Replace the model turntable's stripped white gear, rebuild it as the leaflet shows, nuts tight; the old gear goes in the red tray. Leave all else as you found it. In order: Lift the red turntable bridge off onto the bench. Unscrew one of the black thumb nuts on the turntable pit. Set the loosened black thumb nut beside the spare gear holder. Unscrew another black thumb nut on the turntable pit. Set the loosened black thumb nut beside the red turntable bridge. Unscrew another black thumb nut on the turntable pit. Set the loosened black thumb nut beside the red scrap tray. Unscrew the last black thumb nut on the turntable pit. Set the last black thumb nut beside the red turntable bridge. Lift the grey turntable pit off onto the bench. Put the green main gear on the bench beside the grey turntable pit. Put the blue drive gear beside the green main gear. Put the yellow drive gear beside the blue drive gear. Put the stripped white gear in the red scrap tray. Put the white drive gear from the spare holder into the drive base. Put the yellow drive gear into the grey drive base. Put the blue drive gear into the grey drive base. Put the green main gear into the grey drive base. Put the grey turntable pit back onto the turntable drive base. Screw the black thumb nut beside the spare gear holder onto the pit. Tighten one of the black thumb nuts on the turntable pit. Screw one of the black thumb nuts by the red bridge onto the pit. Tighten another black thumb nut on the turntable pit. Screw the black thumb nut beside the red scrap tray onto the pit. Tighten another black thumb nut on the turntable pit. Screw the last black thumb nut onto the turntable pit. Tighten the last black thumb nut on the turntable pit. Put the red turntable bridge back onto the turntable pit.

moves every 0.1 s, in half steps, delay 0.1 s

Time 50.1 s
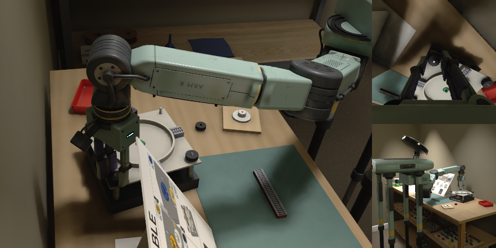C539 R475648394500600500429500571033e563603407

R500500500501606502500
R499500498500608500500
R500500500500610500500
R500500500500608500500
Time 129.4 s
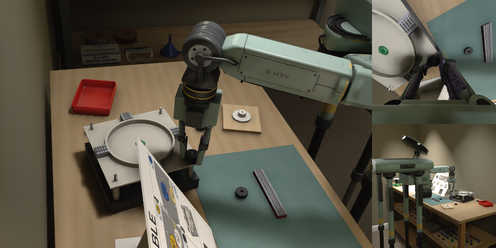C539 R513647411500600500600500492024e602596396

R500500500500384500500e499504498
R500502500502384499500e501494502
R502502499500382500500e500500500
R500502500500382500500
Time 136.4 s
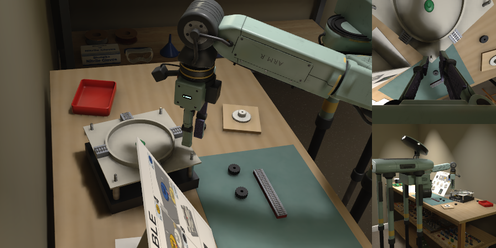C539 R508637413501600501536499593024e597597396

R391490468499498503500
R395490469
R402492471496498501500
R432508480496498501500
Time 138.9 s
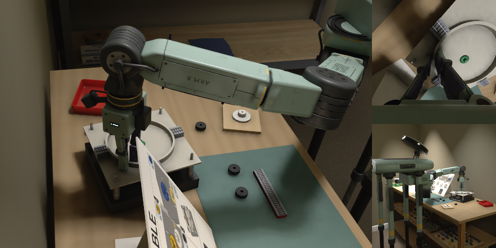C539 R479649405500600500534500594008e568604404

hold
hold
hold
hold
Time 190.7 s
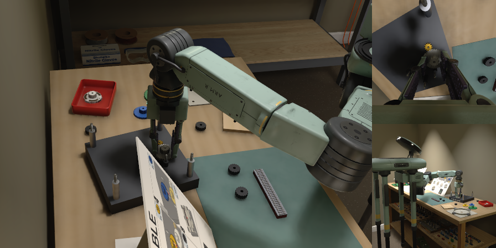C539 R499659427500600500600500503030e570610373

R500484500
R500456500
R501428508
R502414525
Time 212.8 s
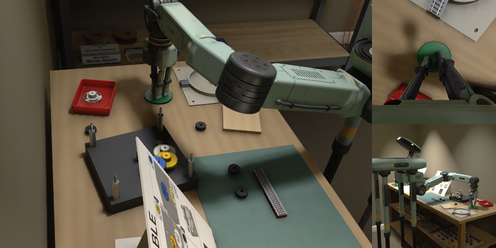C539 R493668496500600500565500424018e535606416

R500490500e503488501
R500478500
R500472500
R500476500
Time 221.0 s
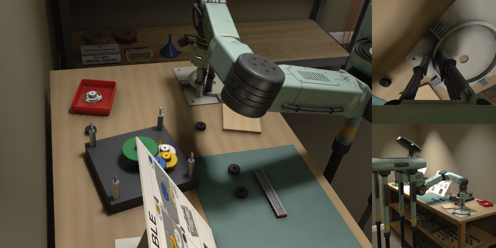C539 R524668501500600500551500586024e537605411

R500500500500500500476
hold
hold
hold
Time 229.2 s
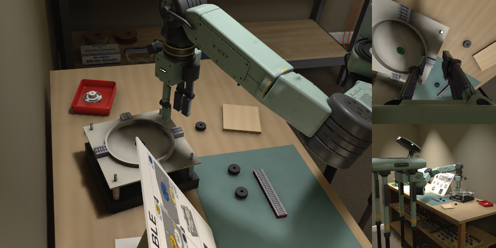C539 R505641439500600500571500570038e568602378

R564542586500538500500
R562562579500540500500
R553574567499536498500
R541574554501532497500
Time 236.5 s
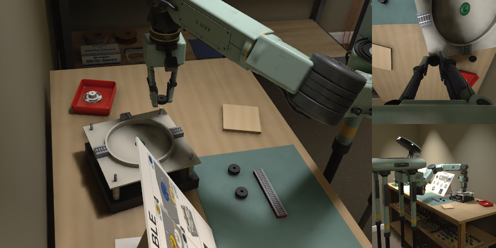C539 R495641450500600500402500478024e561590389

R500518500
R500518500
R500518500
R500518500500506500500
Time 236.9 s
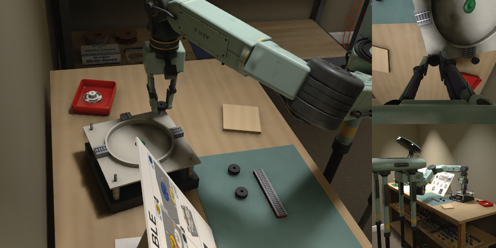C539 R495645450500600500402500478024e561591388

R500512500500546500500e491526492
R500504500500588500500e485538492
R502502499500614500500
R502502499500618500500
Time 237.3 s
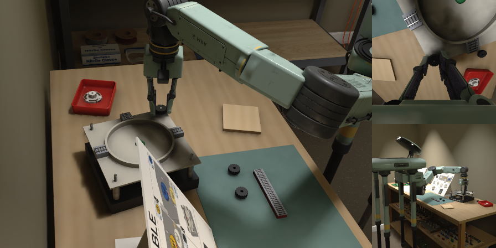C539 R495647450500600500400500508024e559596387

R502502499500618500500
R502502499500618500500
R502502499500620500500
R502500499500620500500e495518497
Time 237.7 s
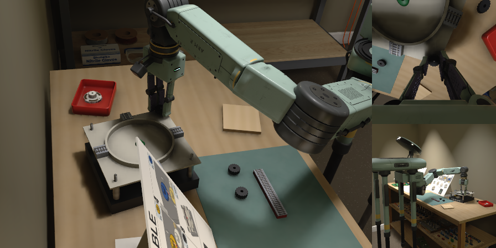C539 R496647450500600500438500579024e557603386

R500500500500618500500e499506498
R500500500500618500500
R499500498500618500500e502496499
R499500498500616500500
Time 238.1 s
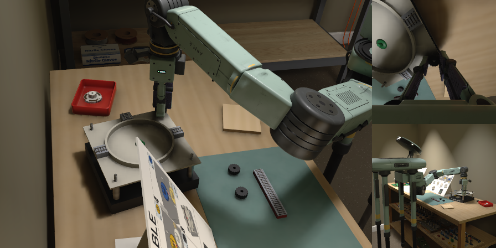C539 R496648449500600500517500598024e556606385

R500500500500616500500e500500500
R500500500500618500500e501494502
R500500500500616500500
R500500500500616500500e496508501
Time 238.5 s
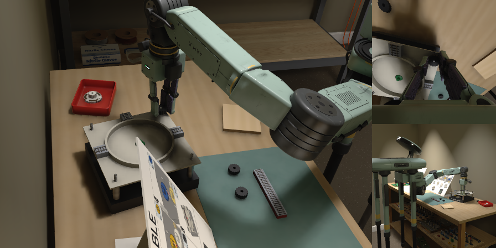C539 R495648449500600500585500553024e557605385

R500500500500616500500e501494502
R500500500500618500500
R500500500500620500500e502496499
R500500500500618500500e501494502
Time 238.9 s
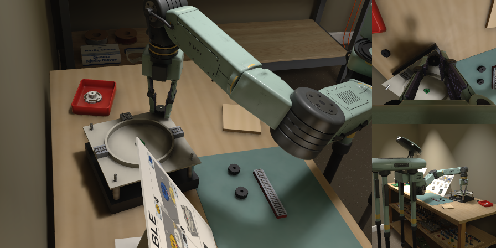C539 R495648449500600500597500475024e556605385

R500500500500616500500
R500500500500618500500e498504501
R501500502500618500500e500500500
R501500502500618500500
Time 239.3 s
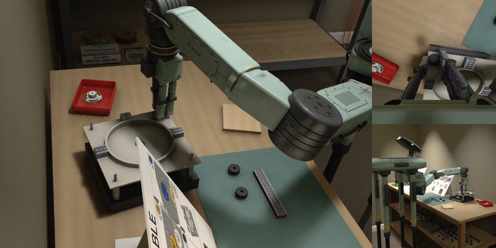C539 R495648449500600500546500411024e556606386

R501500502500620500500
R501500502500610500500e502496499
R500500500500570500500
R500500500500530500500e506484500
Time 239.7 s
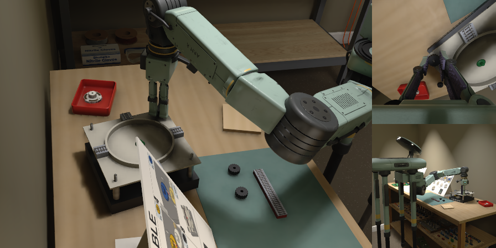C539 R495648450500600500467500405024e555607386

hold
hold
R500500500500490500510
R500500500500474500509
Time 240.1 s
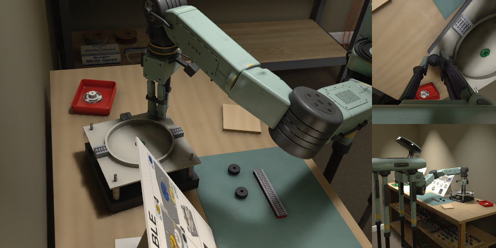C539 R495648450500600500455500411024e556605386

R500500500500440500500
R499500498500408500500
R499498498500392500500
R501500497500388500500
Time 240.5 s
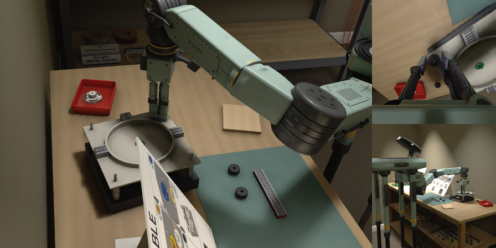C539 R495648450500600500493500400033e557602386

R499500498500386500500
R500500500500386500500e509480501
R500500500500384500500e504490501
R502500499500386500500e504494501
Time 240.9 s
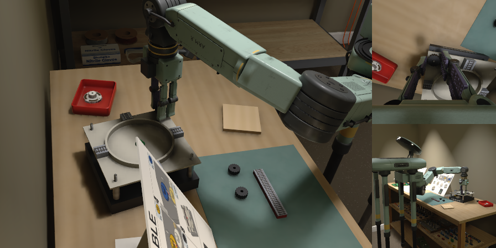C539 R495648449500600500566500425033e559597387

R502500499500388500500e501504497
R502498499500388500500
R500500500500388500500e499504498
R500500500500386500500e500500500
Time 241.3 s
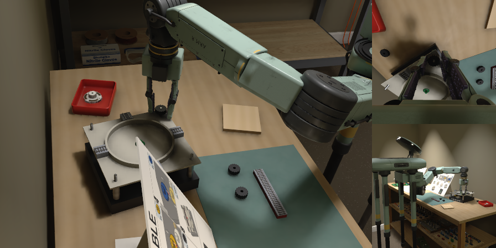C539 R495648449500600500600500496033e560596387

R501502502500384500500e497508499
R503498501498386501500e500500500
R503500501500386500500e500498500
R500500500500386500500e499502498
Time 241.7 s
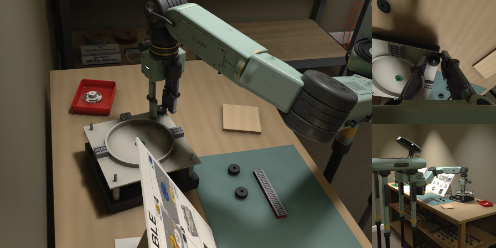C539 R496648449500600500573500569033e560596386

R500500500500386500500
R501500502500388500500e498506501
R501498502500386500500e500500500
R500502500500388500500e497506499
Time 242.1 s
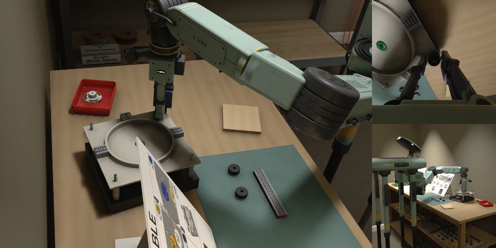C539 R496647450500600500500500600033e560596387

R498500501500386500500e498500501
R499500503500386500500e499498503
R498500501500386500500e498502501
R500500500500386500500
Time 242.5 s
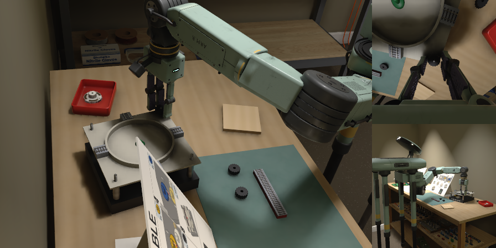C539 R496648450500600500429500570033e560596387

R500500500500388500500e501498502
R500498500500394500467e498502501
R498500501500422500500
R498500501500462500500
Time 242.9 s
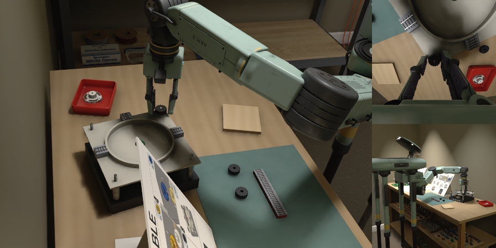C539 R496648450500600500400500499033e560596387

R500500500500526500500
R500500500500582500500
R502500499500612500500
R502500499500616500500e485540494
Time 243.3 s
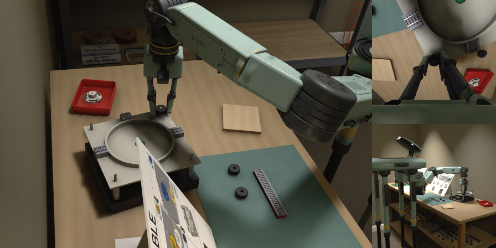C539 R495648450500600500400500508024e559597387

R502500499500616500500
R502500499500616500500
R500500500500618500500e496514499
R500500500500616500500e500500500
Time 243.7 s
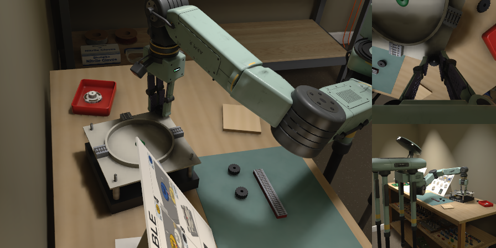C539 R496648450500600500439500579024e557605385

R500500500500616500500
R500500500500620500500e502496499
R500500500500618500500
R500500500500618500500e500500500
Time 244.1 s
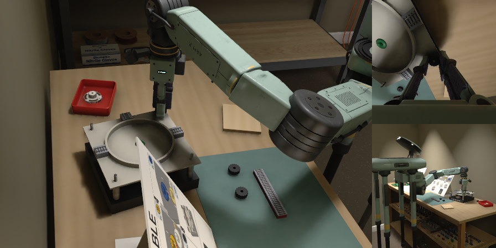C539 R496648449500600500517500599024e557605385

R500500500500618500500e503492501
R500500500500616500500
R500500500500618500500e496508501
R500500500500618500500e500498500
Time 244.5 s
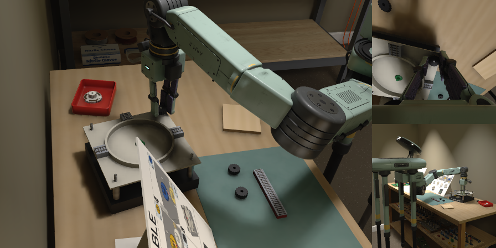C539 R495648449500600500584500554024e557605385

R500500500500620500500
R500500500500618500500e502496499
R500500500500616500500e503494501
R500500500500620500500
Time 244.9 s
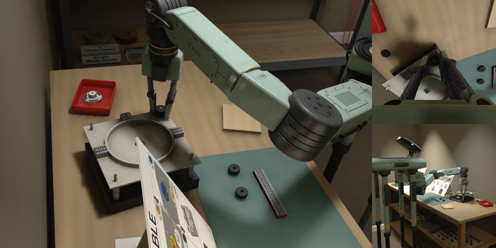C539 R495648449500600500597500475024e556605385

R500500500500618500500e499496503
R500500500500620500500e500498500
R500500500500618500500
R500500500500618500500e500500500
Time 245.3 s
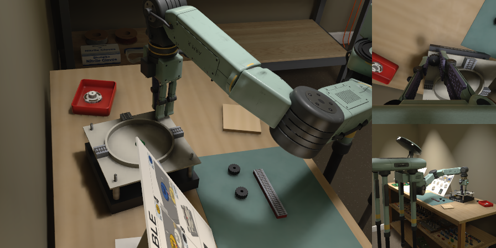C539 R495648449500600500547500412024e556605386

R501498502500618500500e504494499
R500498500500612500500
R500498500500574500500
R500498500500530500500
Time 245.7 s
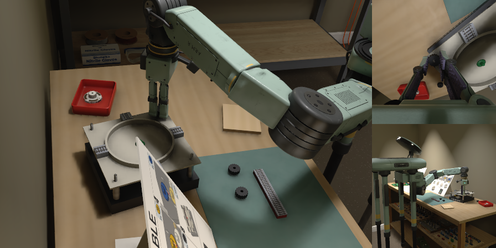C539 R495648450500600500467500406024e556606386

hold
hold
hold
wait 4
R500496500500488500510
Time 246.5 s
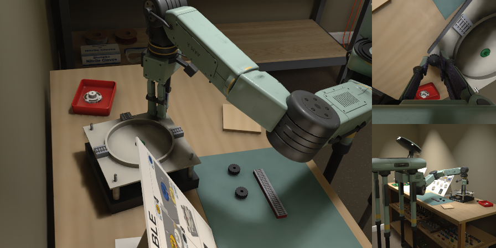C539 R495648450500600500455500411024e555607386

R500496500500474500509
R499498498500440500500
R499502498500408500500
R501502497500390500500
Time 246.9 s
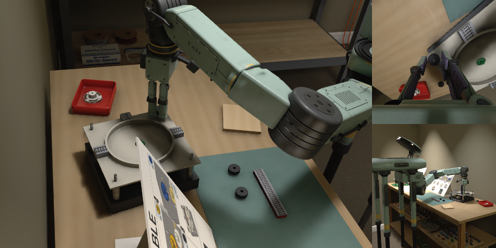C539 R495647450500600500482500402033e556605386

R502500499500386500500
R502498499500386500500
R499500498500386500500e516460505
R499500498500384500500e514468504
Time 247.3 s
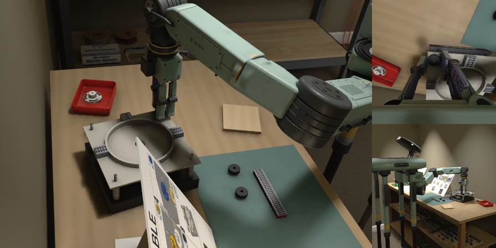C539 R495647449500600500558500418033e558599386

R502500499500384500500e504492501
R503500501500386500500
R500500500500386500500e499504498
R500498500501388502500e501502497
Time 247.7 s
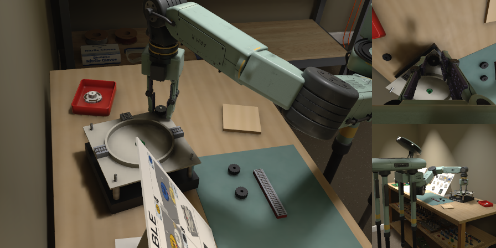C539 R495647449500600500599500486033e560595387

R500500500500388500500e499508496
R502500499500386500500e500500500
R501500502500388500500e502496499
R503500501500384500500e500500500
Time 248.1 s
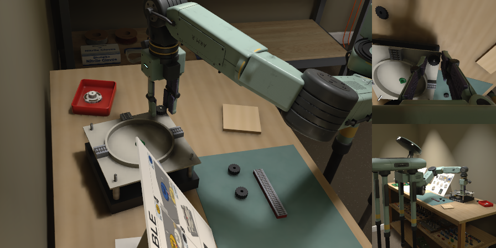C539 R495647449500600500580500561033e560596387

R501500502500386500500e500502500
R500502500500386500500e497508499
R500500500500386500500e501496502
R501500502500386500500e500500500
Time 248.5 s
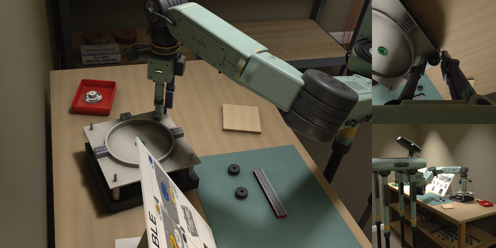C539 R496647449500600500511500599033e560596387

R501498502500386500500e500500500
R500500500500388500500e496508499
R498500501500386500500e497506499
R499500503500386500500
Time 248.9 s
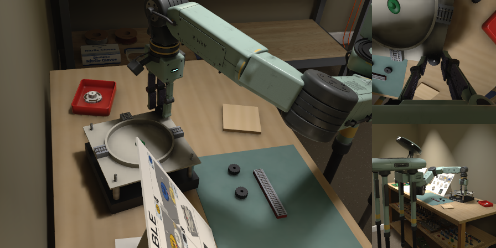C539 R496647449500600500436500577033e560596386

R499500503500386500500e499496503
R500500500500386500500e501496502
R499502498500390500467
R499500498500422500500
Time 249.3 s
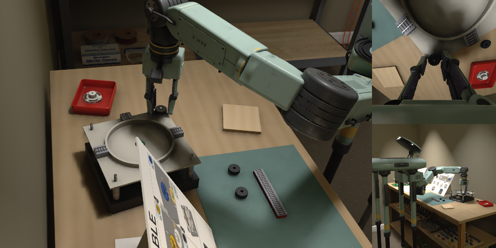C539 R495648450500600500400500507033e560596387

R500498500500464500500
R500500500500526500500
R500500500500582500500
R500500500500612500500e484542490
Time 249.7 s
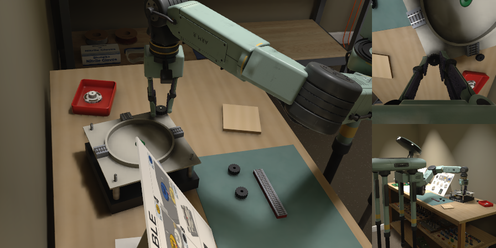C539 R495647450500600500400500498025e561593387

R500500500500618500500
R500500500500620500500
R502500499500618500500
R502500499500618500500
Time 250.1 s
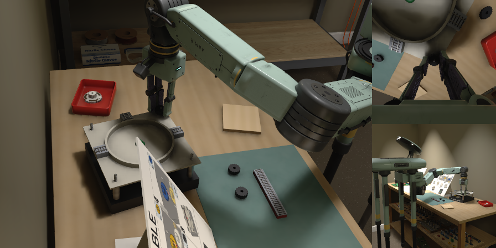C539 R496647450500600500431500572024e558601386

R500500500500618500500e495518497
R500500500500618500500e498504501
R500500500500616500500
R500500500500620500500e500502500
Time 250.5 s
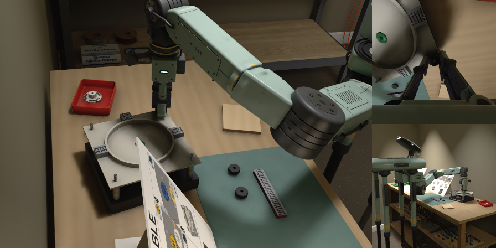C539 R496647449500600500507500600024e557605385

R500500500500618500500e502496499
R500500500500618500500
R500500500500616500500e502496499
R500500500500618500500
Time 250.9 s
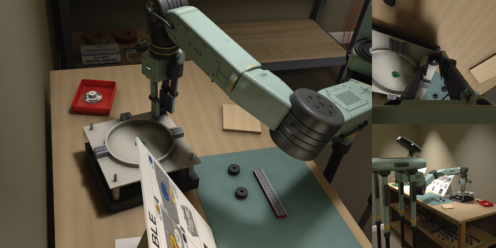C539 R495647449500600500578500563024e556605385

R500500500500620500500e500500500
R500498500500618500500e503492501
R500498500500618500500
R500498500500616500500e496506501
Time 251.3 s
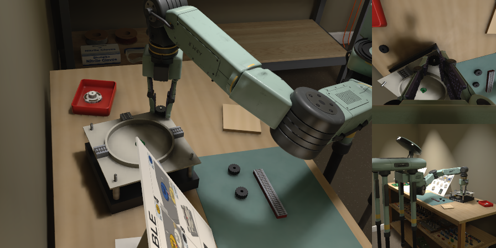C539 R495648449500600500599500485024e557605385

R500498500500618500500e502496499
R500498500500616500500
R500498500500618500500e500498500
R500498500500618500500e501494502
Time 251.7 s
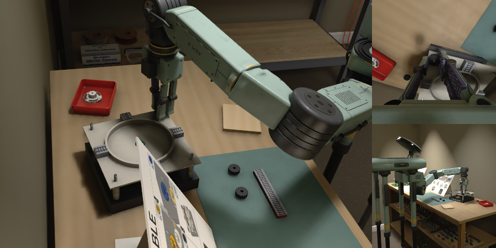C539 R495648449500600500555500417024e556605386

R500498500500618500500
R500498500500618500500
R500498500500612500500
R500498500500572500500
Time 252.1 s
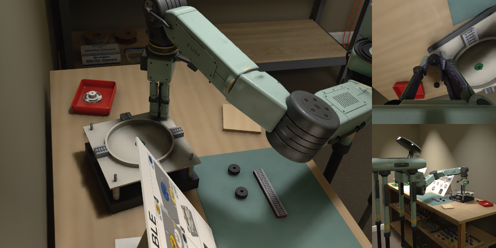C539 R495648450500600500476500403024e555607386

hold
hold
hold
R500498500500490500510e510476499
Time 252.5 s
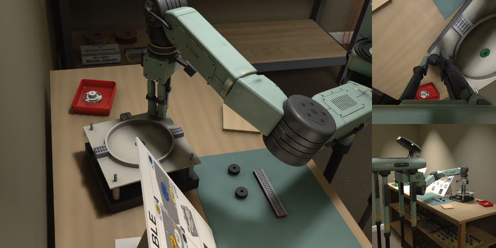C539 R495648450500600500455500411024e554609386

R499498498500474500509e516458499
R499498498500440500500
R500500500500408500500
R500502500500390500500
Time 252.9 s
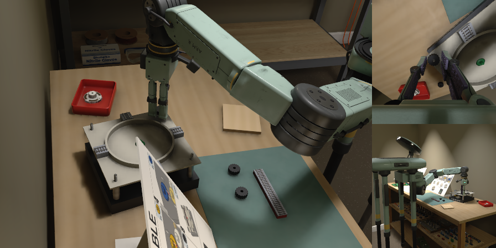C539 R495647449500600500482500402033e557603386

R502500499500386500500e511480501
R499498498501386502500
R499500498500388500500
R500500500500386500500e509476503
